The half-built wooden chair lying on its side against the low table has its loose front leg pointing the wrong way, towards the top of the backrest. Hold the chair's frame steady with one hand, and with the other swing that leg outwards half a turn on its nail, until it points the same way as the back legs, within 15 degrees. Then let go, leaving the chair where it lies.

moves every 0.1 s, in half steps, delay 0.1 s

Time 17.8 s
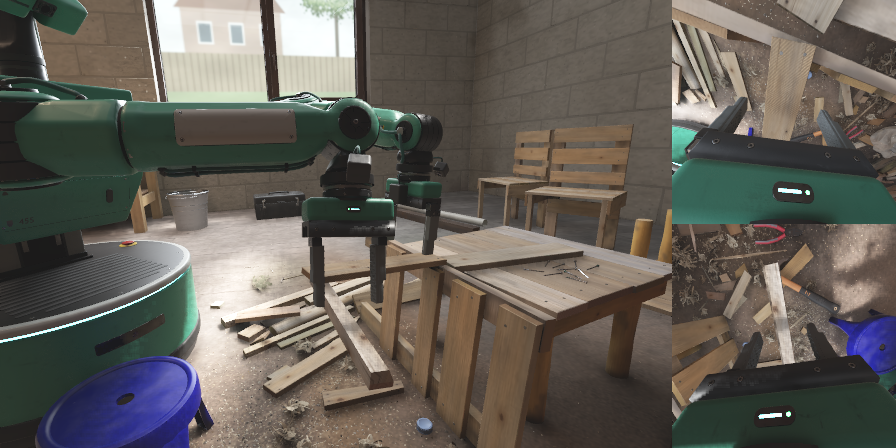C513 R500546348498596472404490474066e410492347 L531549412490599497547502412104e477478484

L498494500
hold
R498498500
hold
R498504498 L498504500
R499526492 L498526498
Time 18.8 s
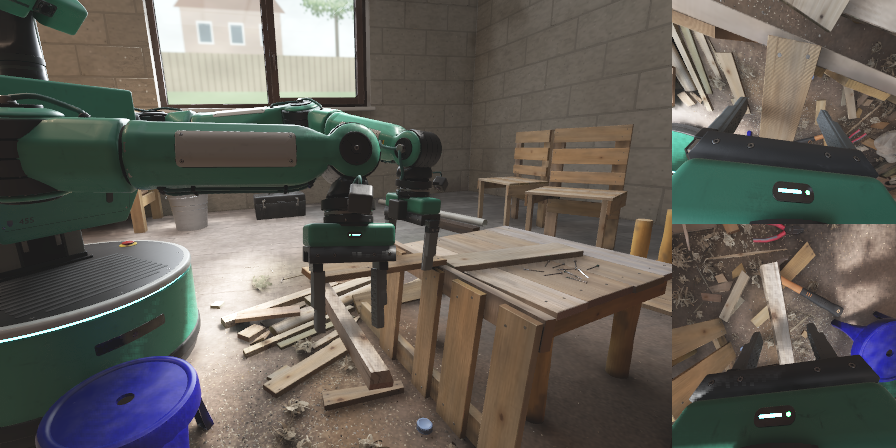C513 R500555346497596472404490474066e409497347 L531558411490599497547502412104e478482482

R497528492 L496530498
R498514496 L498512498
hold
hold
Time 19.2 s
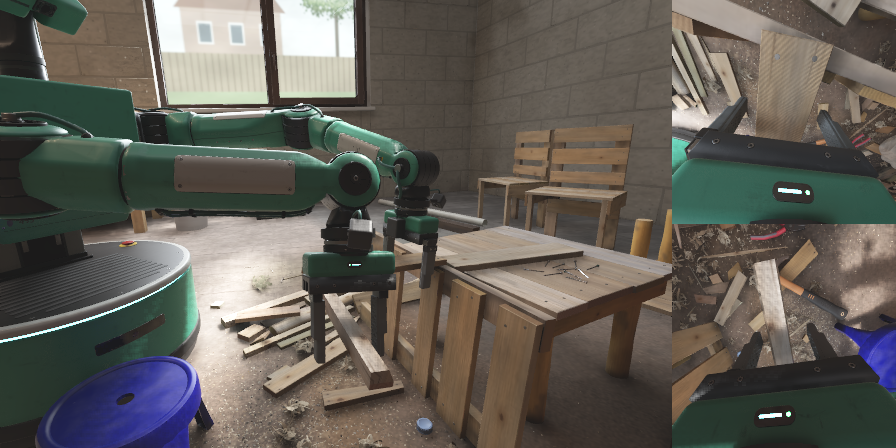C513 R500562344498596472404490474066e409500348 L530566411490599497547502412104e478485481

hold
R498496500500500500460 L498498500500502500460
R498496500500500500460 L498498500500502500460
R498498500500500500460 L500496500500500500460
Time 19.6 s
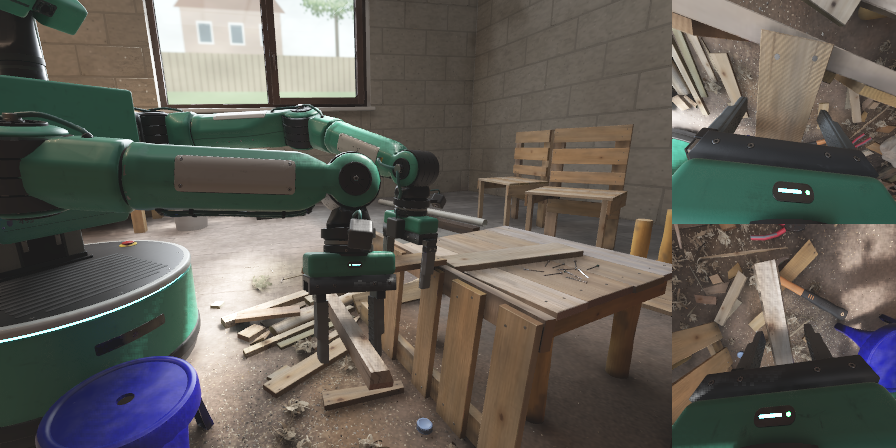C513 R500562344497596472404490474047e409500348 L530566411490599497546502411094e478485481

R498498500500500500464 L500496500500498500460
L500496500500500498460
L500496498500500498460
L500496496500500500490
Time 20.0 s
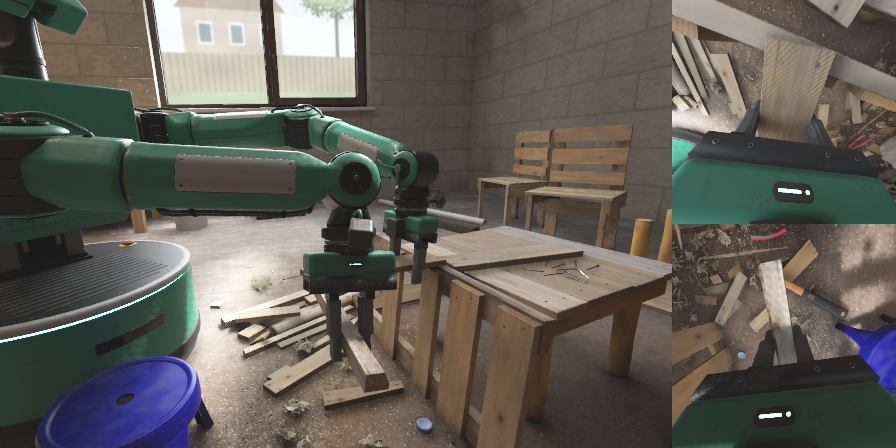C513 R500562344498596472404490475027e409500348 L530566411490599497546502411060e478485482

L500496496500500500490
R494498499500502500500 L500496496500500500490
R483496496500508500500 L500496496500498500500
R467494493498518500500 L500496496500496500500
R451492489496530500500 L500496498500492498500
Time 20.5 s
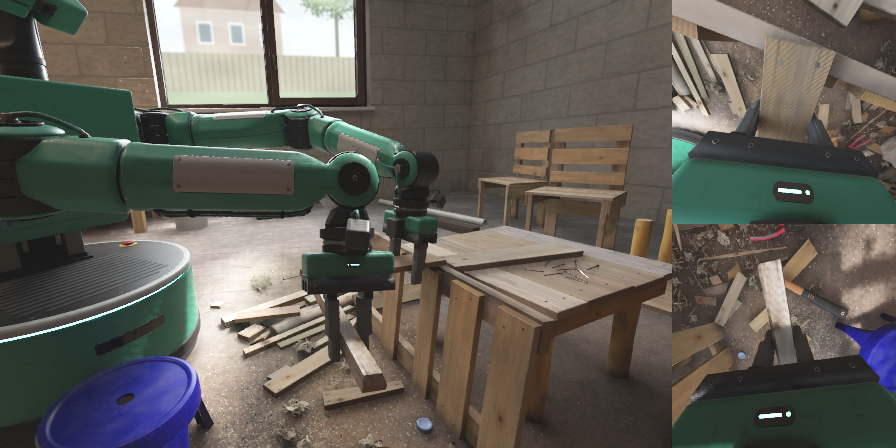C513 R499562344498596472403491477027e408500346 L530566411490599497546502411060e478485482

R438490488496536500500 L502496500502488498500
R433490491496540500500
R433490495496540500500e473516451 L502496502500488500500
R434490499496540500500 L502496502500488500500
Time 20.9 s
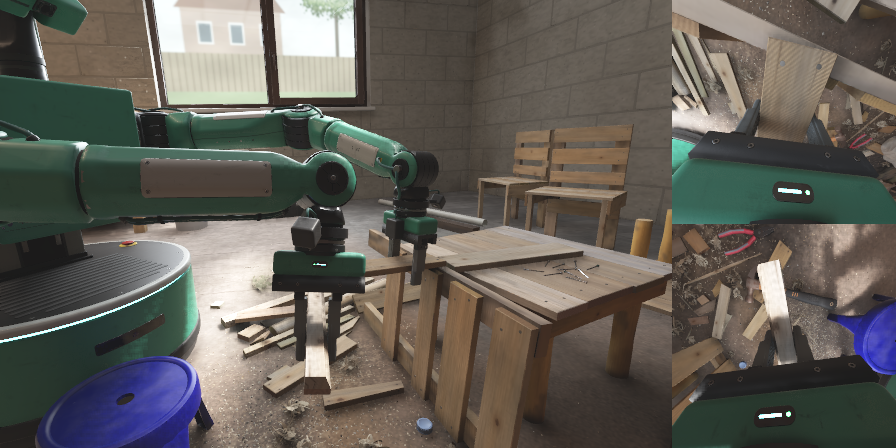C513 R488561343492595471400492500027e402501333 L529566411490599497546502411060e478485481

R434490503496542502500
R435490509496542502500
R433492513496542502500e481492468
R436492519496542500500e485472469
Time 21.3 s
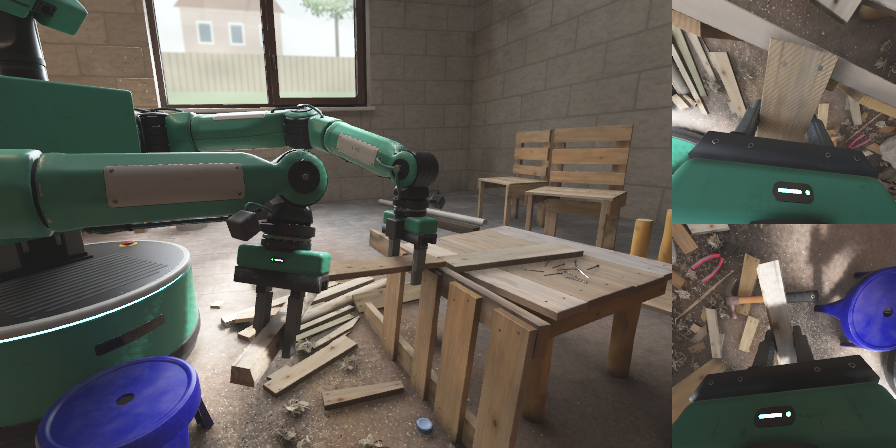C513 R475559345485595472404493528027e397504324 L529566411490599497547502412061e478485481

R438492523496540502500e487466475
R439494529496542502500e490468481
R441494532496542502500e495462486
R445494536496542500500e497462490
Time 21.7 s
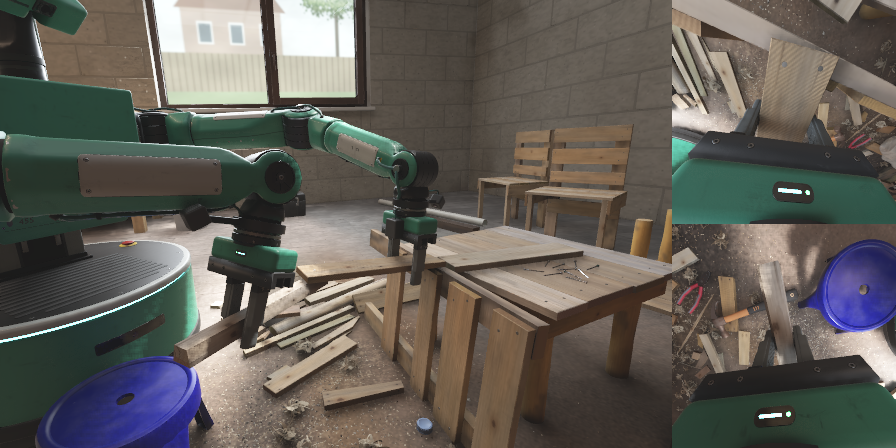C513 R462558350478594475416495554027e394497318 L529566411490599497547502412061e478485482

R448494540496544500500e497478494
R450496543498542502500e495496494
R455496547498542502500
R459496551496542500500
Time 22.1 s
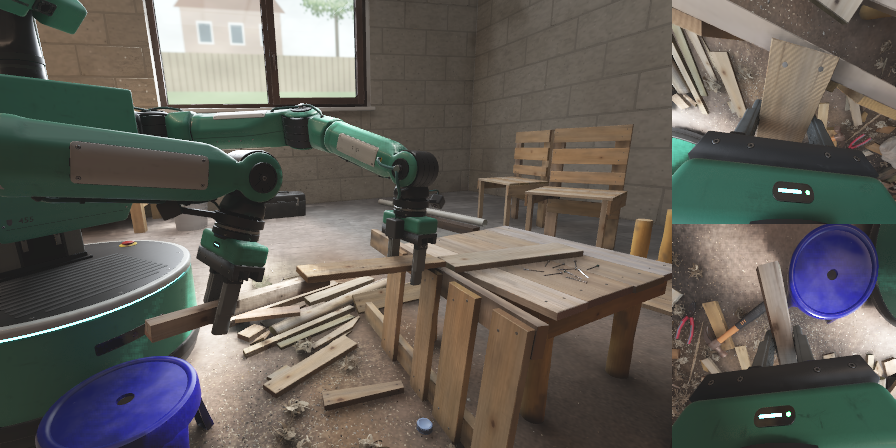C513 R452558359472594480435497576027e393491316 L529566411490599497547502412061e478485481

R463498554496544500500
R466498558498544500500 L502496500502490498500
R472500561498542500500
R476500563498542500500
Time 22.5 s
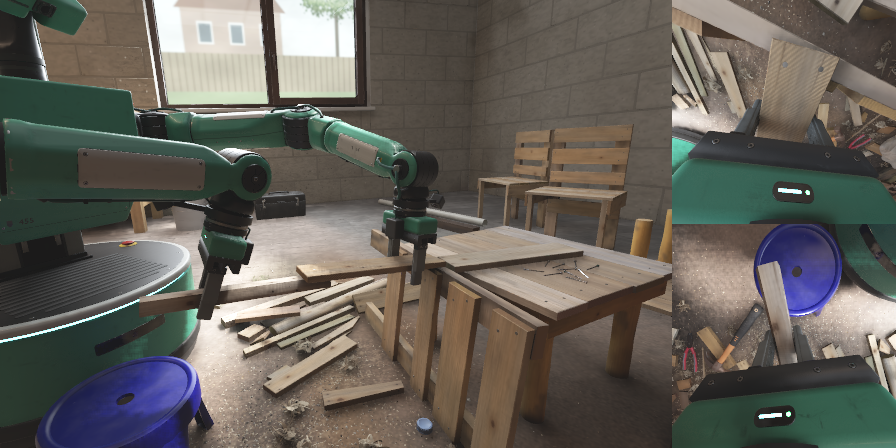C513 R445557370468594486460500591027e393493316 L529566411490599497547502412061e478485481

R483500564498542498500
R487500564498542498500 L500496498
R491502565498544498500
R497502567498544498500
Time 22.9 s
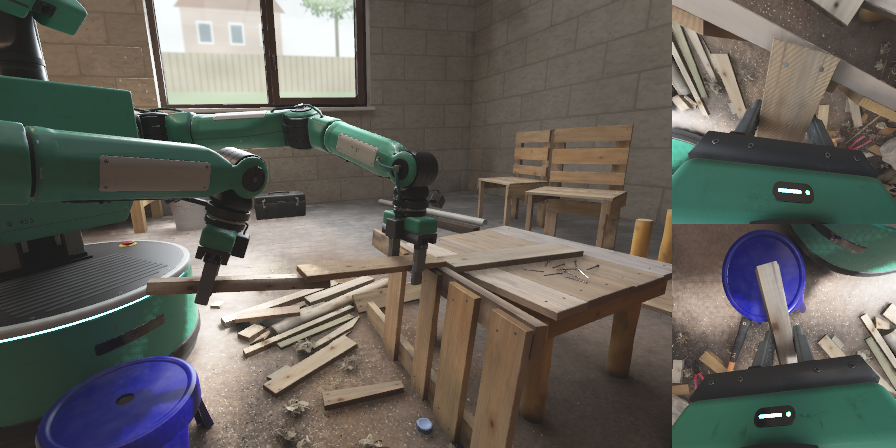C513 R441558383466594492486503599027e395495320 L529566411491600498547502412061e478485482

R503504566498544498500 L498496496
R509504565498542498500
R515506565498544498500
R521506562498544496500
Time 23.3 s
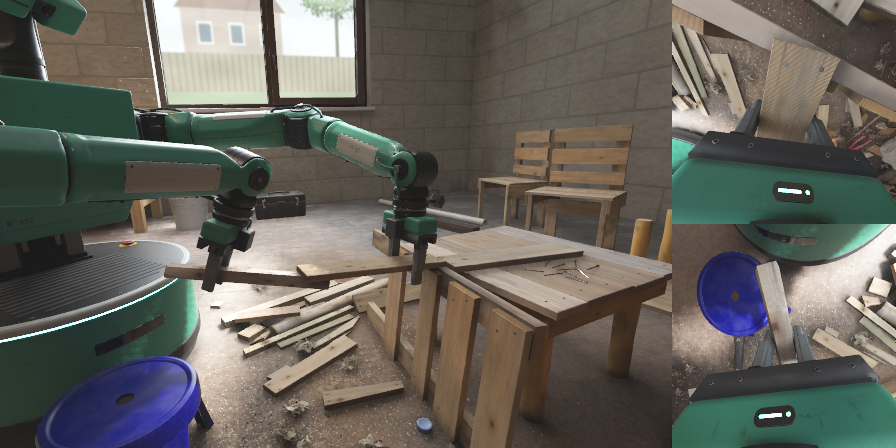C513 R440558397465594500515505599027e399497326 L530566411491600498547502412061e478485481

R526506560498544496500
R530506559498544496500 L496496496
R534506557498544496500
R538506552498544496500
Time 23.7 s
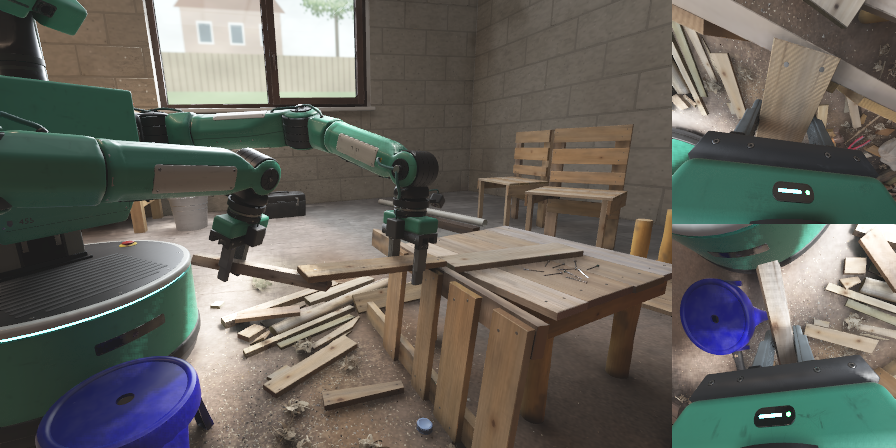C513 R445559412468594509546508589027e404499336 L530566411491600498548502412061e478485481

R543506550496544496500
R547506545496544496500e515518543
R549508543498542496500e513524543
R552508539498542496500 L494496499500494500500
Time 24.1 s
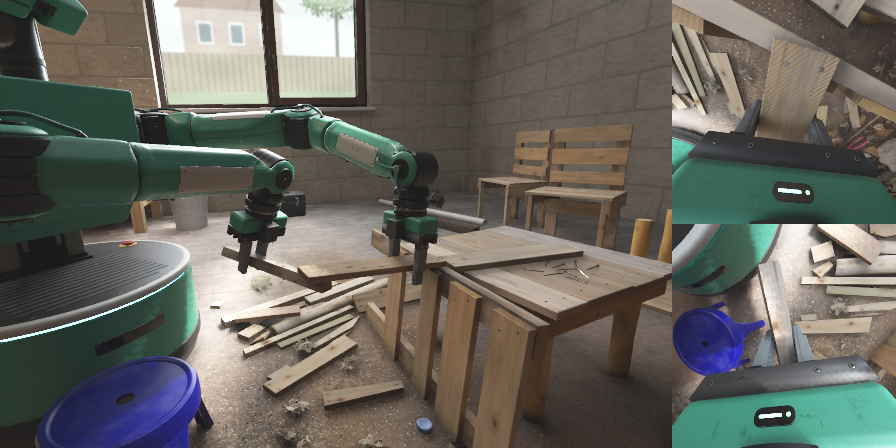C513 R452560421471595515567509573027e407501343 L530566411491600498548502413061e478485481

R556506536496542496500 L494496499
R557506530496542496500
R557506526496540496500 L492496499
R552506519496536496500
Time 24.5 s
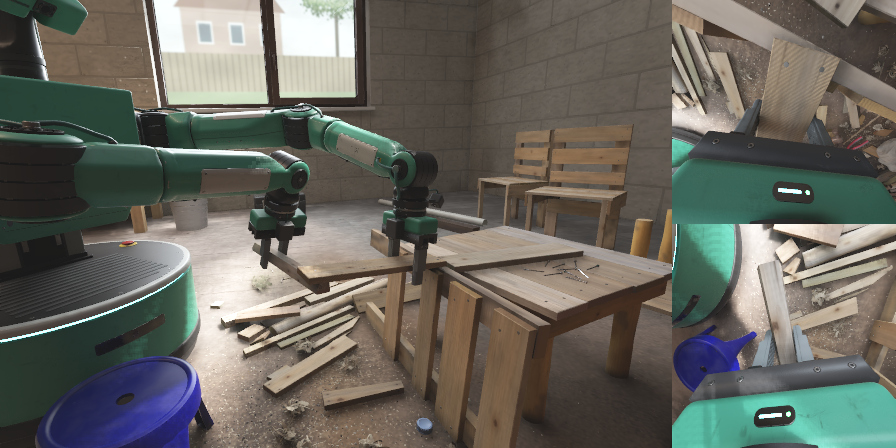C513 R462562430478595520586510551027e410502352 L530566411491600498549502413061e478485481

R545504511498530496500
R537502506498522496500 L494496499500494500500
R528502501498516498500
R518500498
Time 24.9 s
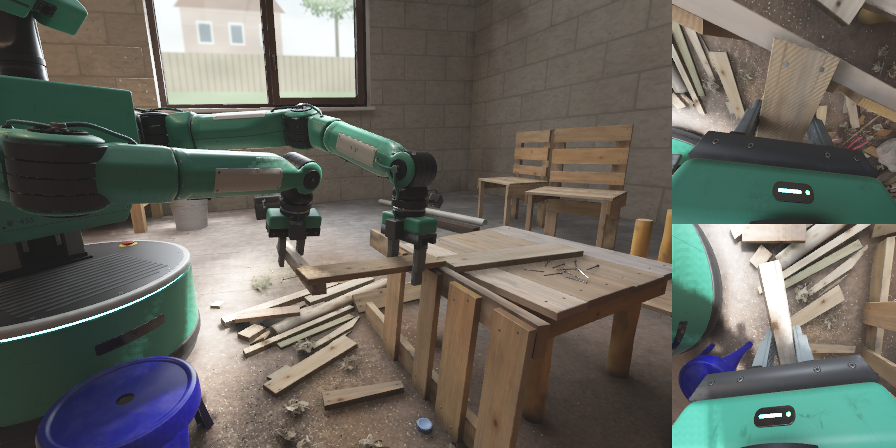C513 R471563434483596522594509532027e412502359 L529566411492600498549502413061e478485482

R510500495500504498500
hold
hold
R506498495500502498517 L496496500500498500500
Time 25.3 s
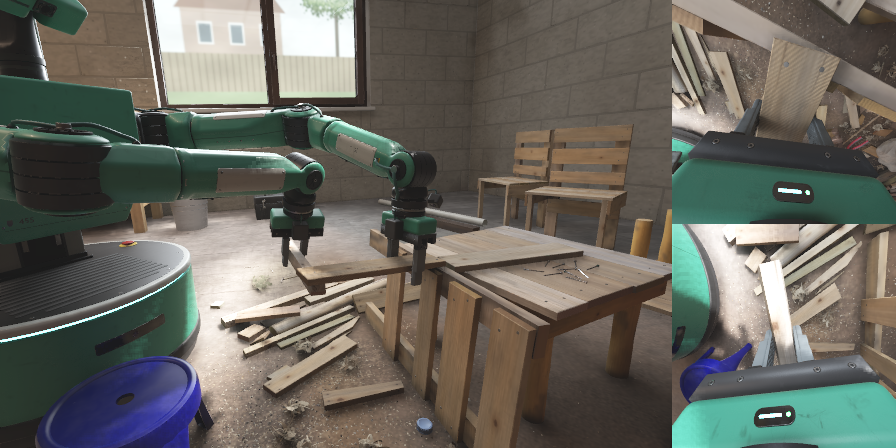C513 R472563434484596523595509529027e412502360 L529566411492600498549502413061e478485482

R502496498500502500500 L496496500500502500500
R498494500500500500500 L498496500500504500500
R494496505500498500500 L500496500500504500500
hold
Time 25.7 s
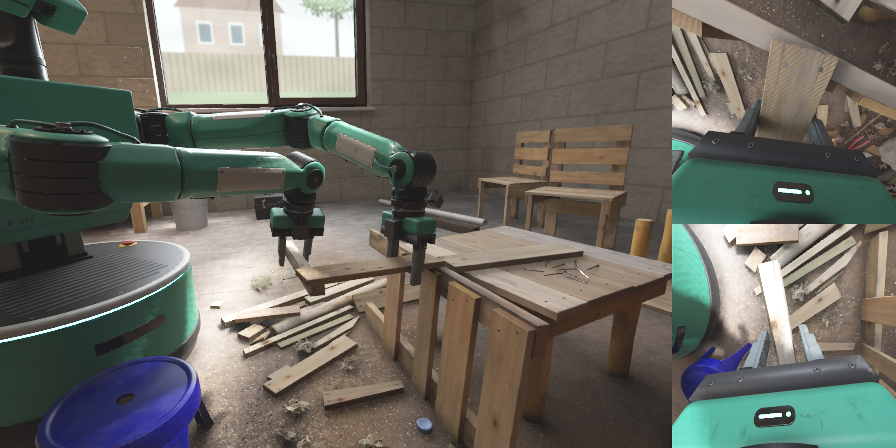C513 R472562434484596523595509529044e412502360 L529566411492600498547502412061e478485482

R498498500 L498496500500502500500
hold
hold
L500496500500500500540
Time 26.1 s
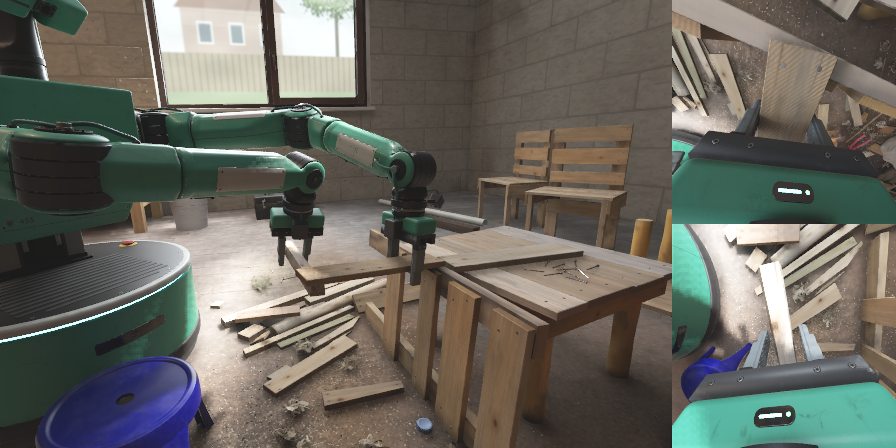C513 R472562434483596522595510529044e412502360 L529566411492600498546502411061e478485482

L500496500500500500540
L498496500500500500531
hold
hold
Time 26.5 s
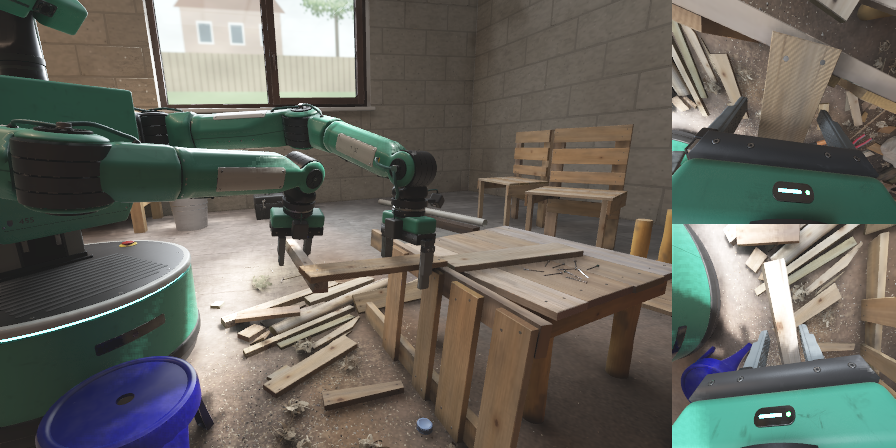C513 R472562434484596522595510529044e412502360 L529566411491600498546502411104e478485482

hold
R500490498 L500490500
R504476496 L500474500
R507456491 L502454502
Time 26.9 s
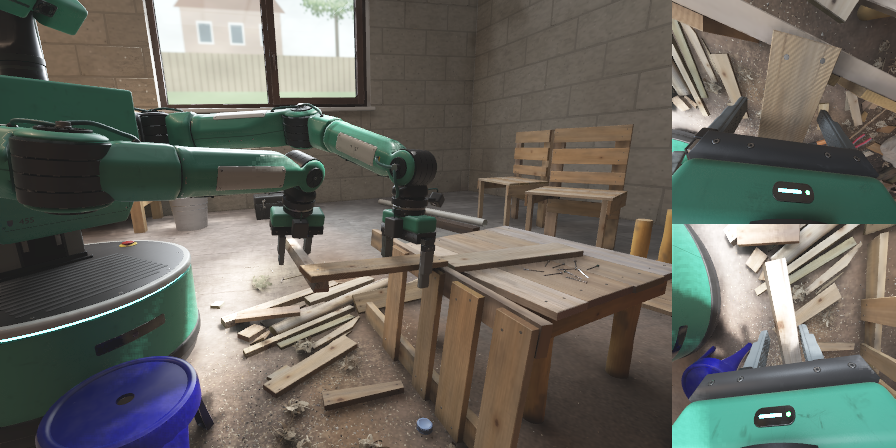C513 R472561434483596523595510529044e412502360 L529565411491600498546502411104e478484482

R508440485 L504438502
R512422481 L504420502
R516406478 L506402503
R516408478 L506404503
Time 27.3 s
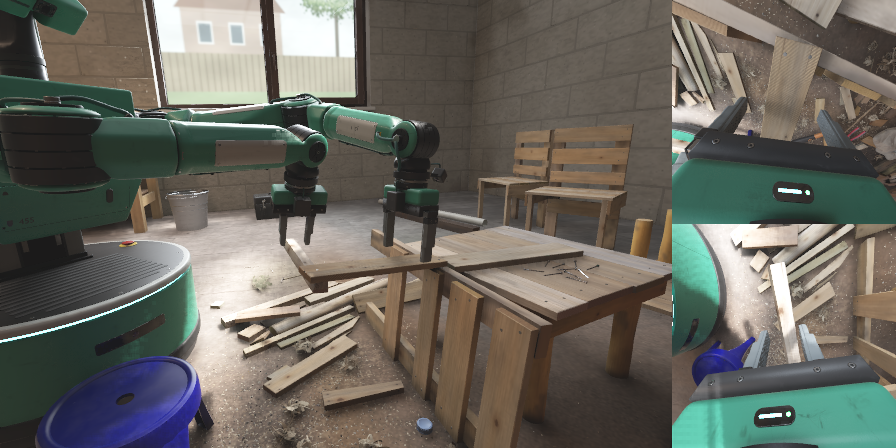C513 R475547431483596523595510529044e412495358 L530550411492600498546502411104e477478483

R510428483 L504424504
R507456489 L502454502
R502480496 L500478500
R498496500
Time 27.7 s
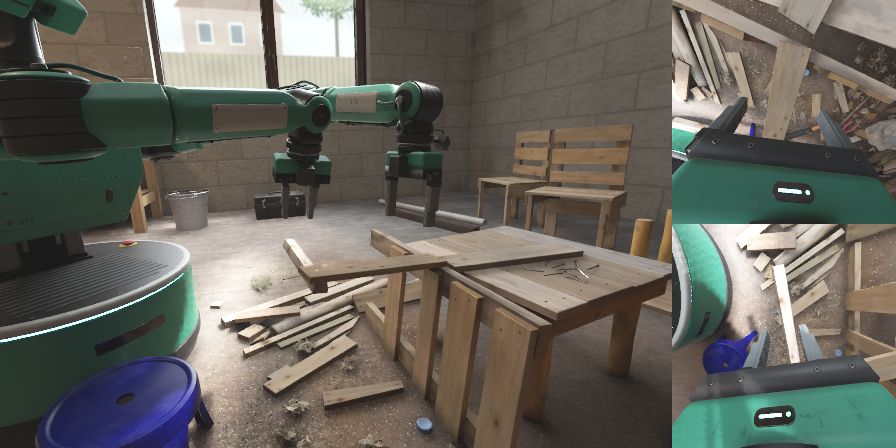C513 R477533428484596523595509529044e413486358 L532536412492600498546502411104e477472484

hold
hold
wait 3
L498500500
hold
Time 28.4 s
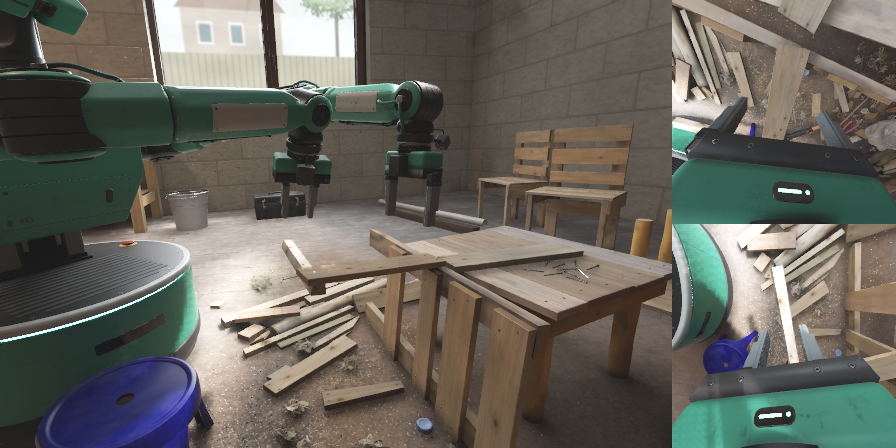C513 R477534428483596523595510529044e413486358 L532536411492600498546502411104e477471484

L500498500
hold
hold
hold
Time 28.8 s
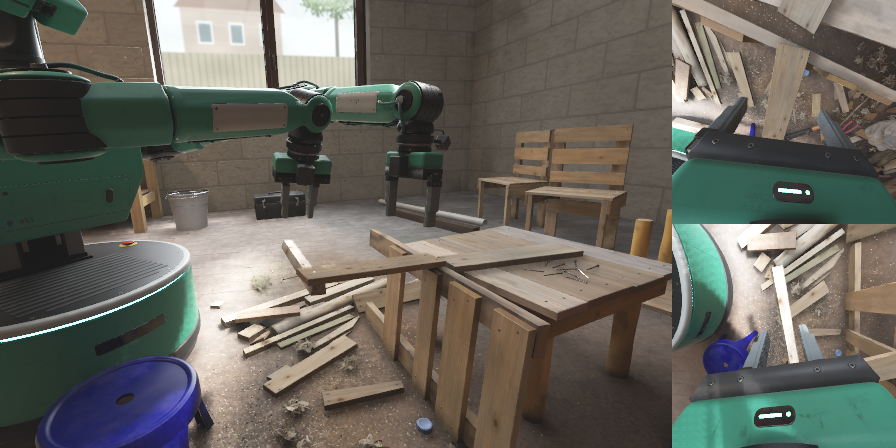C513 R477534428483596523595510529044e413486358 L532536411492600498546502411104e477472484

hold
hold
hold
hold
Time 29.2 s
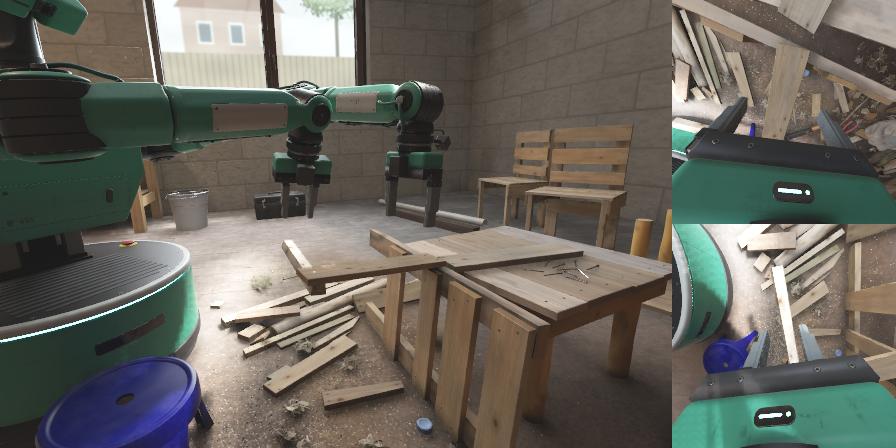C513 R477534428483596523595510529044e413486358 L532536411492600498546502411104e477472484

hold
hold
hold
hold
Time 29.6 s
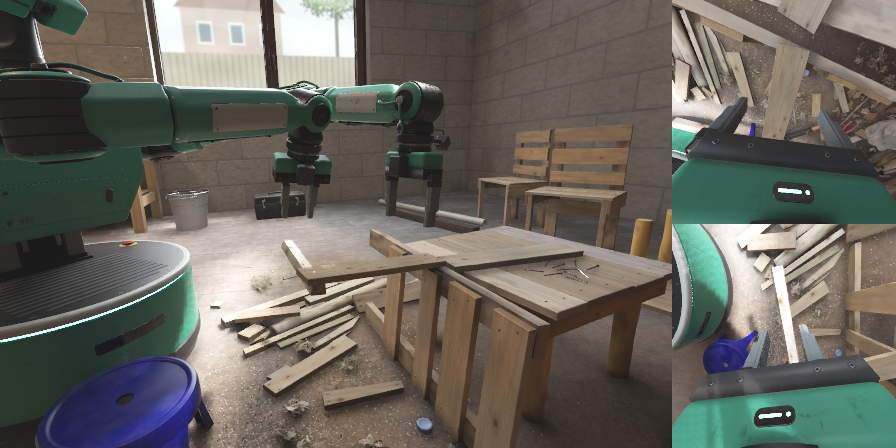C513 R477534428483596523595510529044e413486358 L532536411492600498546502411104e477472484

done
